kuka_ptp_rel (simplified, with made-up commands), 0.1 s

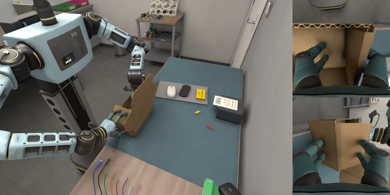R joints 68 69 -105 108 -26 34 77, 400 -123 882, 9 88 -47, 5 46 88, 84, tips 19 -50 131, 19 50 131, -19 50 131, -19 -50 131. L joints 55 25 -79 98 57 -93 -26, 417 60 820, 1 6 -100, 10 99 6, 67, tips 18 41 131, 19 -42 131, -19 -41 131, -19 41 131. Torso joints 712. Base. Camera 725 -505 1467, -32 67 -67, 92 38 -6

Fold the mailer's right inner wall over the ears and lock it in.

R: GRIP(81.9)
L: GRIP(72.0)
